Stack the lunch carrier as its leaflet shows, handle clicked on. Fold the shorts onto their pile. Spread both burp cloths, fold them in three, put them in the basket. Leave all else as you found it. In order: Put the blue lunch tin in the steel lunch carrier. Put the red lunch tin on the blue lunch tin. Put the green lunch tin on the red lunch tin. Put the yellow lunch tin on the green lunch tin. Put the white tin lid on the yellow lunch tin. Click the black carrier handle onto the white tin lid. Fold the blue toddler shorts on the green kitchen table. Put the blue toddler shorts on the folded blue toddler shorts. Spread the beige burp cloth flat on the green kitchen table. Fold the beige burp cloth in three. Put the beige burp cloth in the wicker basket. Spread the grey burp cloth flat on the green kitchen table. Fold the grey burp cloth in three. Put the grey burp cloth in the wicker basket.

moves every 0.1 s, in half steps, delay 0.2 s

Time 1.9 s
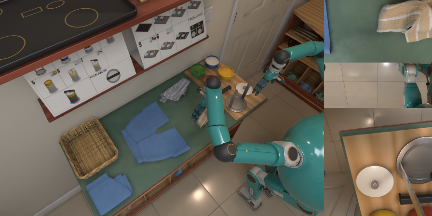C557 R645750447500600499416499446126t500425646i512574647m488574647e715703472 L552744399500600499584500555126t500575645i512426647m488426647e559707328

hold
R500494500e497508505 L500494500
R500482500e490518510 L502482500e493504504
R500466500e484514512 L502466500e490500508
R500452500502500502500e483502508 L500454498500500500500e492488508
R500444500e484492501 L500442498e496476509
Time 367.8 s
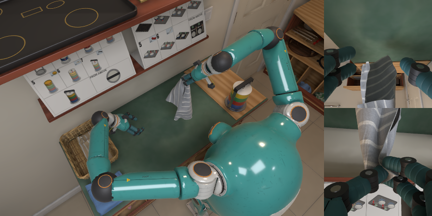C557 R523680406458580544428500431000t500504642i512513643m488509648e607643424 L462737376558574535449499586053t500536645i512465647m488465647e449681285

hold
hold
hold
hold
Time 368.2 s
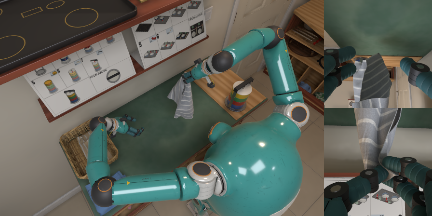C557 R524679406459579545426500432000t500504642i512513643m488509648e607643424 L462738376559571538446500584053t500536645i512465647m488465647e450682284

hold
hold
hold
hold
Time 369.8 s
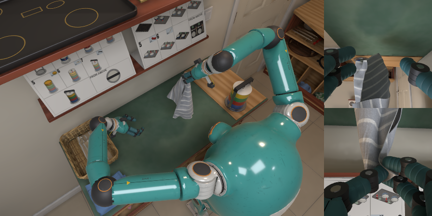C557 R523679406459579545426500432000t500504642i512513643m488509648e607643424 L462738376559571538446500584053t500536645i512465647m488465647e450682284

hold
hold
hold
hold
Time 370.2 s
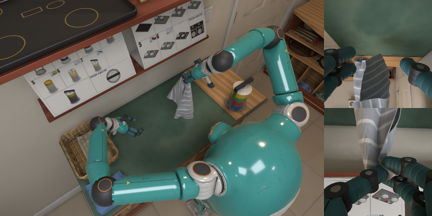C557 R523679406459579545426500432000t500504642i512513643m488509648e607643424 L462738376559571538446500584053t500536645i512465647m488465647e450682284

hold
hold
hold
hold
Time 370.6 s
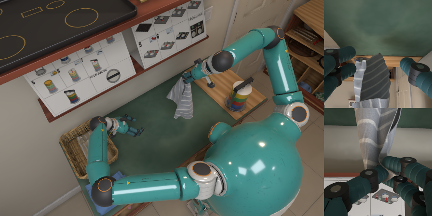C557 R523679406459579545426500432000t500504642i512513643m488509648e607643424 L462738376559571538446500584053t500536645i512465647m488465647e450682284

hold
hold
hold
hold
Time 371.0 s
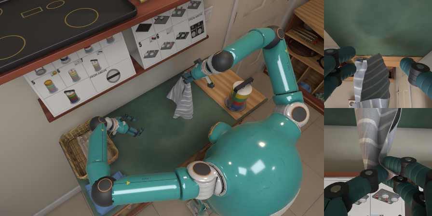C557 R523679406459579545426500432000t500504642i512513643m488509648e607643424 L462738376559571538446500584053t500536645i512465647m488465647e450682284

hold
hold
R497500505497508505500
R494500510493516508500
R490500512493520508500
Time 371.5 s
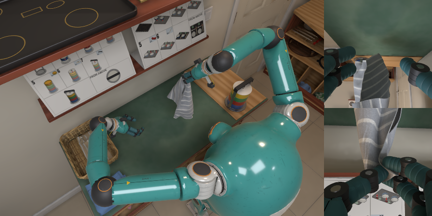C557 R523678406458579545425499434000t500504642i512513643m488509648e607643424 L462737376559571538446500584053t500536645i512465647m488465647e450682284

R491500514493520508500
R492500512492520508500
R492500512492520508500
R492500512493520508500
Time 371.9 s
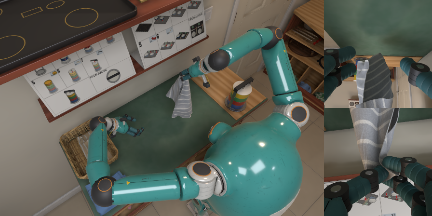C557 R521679409461579547416491446000t500504642i512513643m488508648e605643424 L462738376559571538446500584053t500536645i512465647m488465647e450682284

R490500512493520508500
R490500512492518508500
R491500514492518508500
R493500514492520508500
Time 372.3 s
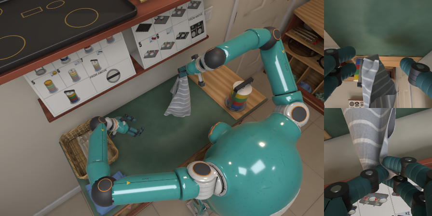C557 R519679412463580548410483460000t500504642i512513643m488508648e603644423 L462738376559571538446500584053t500536645i512465647m488465647e450682284

R492500512493520508500
R490500512493520508500
R490500512493518508500
R490500512492518508500
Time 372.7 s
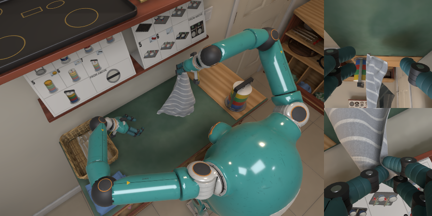C557 R518679415466581548406476475000t500505642i512514643m488509648e601645423 L462737376559571538446500584053t500536645i512465647m488465647e450682284

R492500512492520508500
R492500512493520508500
R492498512493518508500
R495500507495512505500
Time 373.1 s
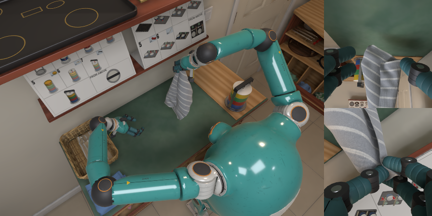C557 R516679418468582548405469490000t500505642i512514643m488509648e599645423 L462738376559571538446500584053t500536645i512465647m488465647e450682284

R498500502
hold
hold
hold
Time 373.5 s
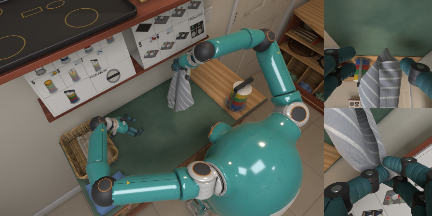C557 R515679419469582548406467496000t500505642i512514643m488509648e599645423 L462738376559571538446500584053t500536645i512465647m488465647e450682284

hold
hold
hold
hold
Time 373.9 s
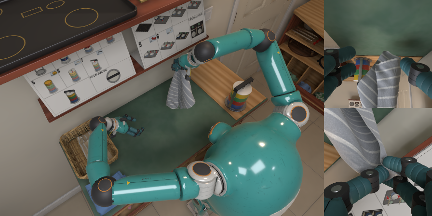C557 R515679419469582548406467496000t500505642i512514643m488509648e599645423 L462738376559571538446500584053t500536645i512465647m488465647e450682284

hold
hold
hold
hold
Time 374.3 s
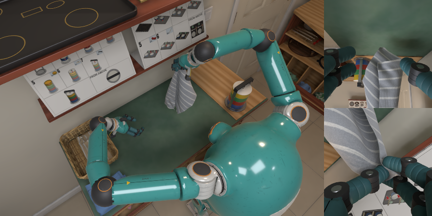C557 R515679419469582548406467495000t500505642i512514643m488509648e599645423 L462738376559571538446500584053t500536645i512465647m488465647e450682284

hold
hold
hold
hold
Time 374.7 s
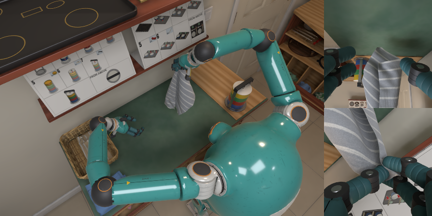C557 R515679419469582548406467495000t500505642i512514643m488509648e599645423 L462738376559571538446500584053t500536645i512465647m488465647e450682284

hold
hold
hold
hold
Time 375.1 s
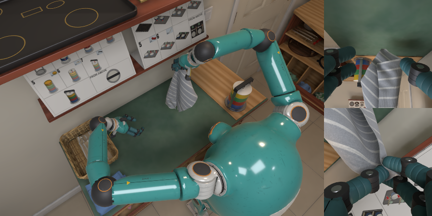C557 R515679419469582548406467495000t500505642i512514643m488509648e599645423 L462738376559571538446500584053t500536645i512465647m488465647e450682284

hold
hold
hold
hold
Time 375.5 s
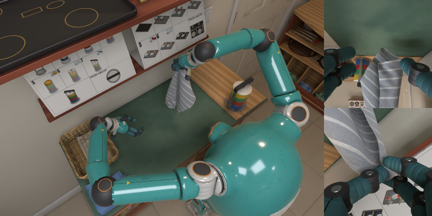C557 R515679419469582548406467495000t500505642i512514643m488509648e599645423 L462738376559571538446500584053t500536645i512465647m488465647e450682284

hold
hold
hold
hold
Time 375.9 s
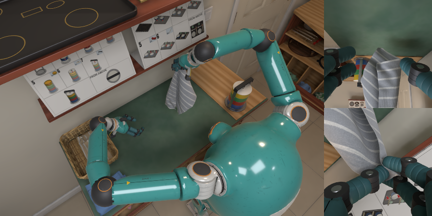C557 R515679419469582548406467495000t500505642i512514643m488509648e599645423 L462738376559571538446500584053t500536645i512465647m488465647e450682284

hold
hold
hold
hold
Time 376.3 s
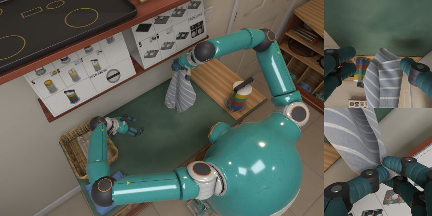C557 R515679419469582548406467495000t500505642i512514643m488509648e599645423 L462738376559571538446500584053t500536645i512465647m488465647e450682284

hold
hold
hold
hold
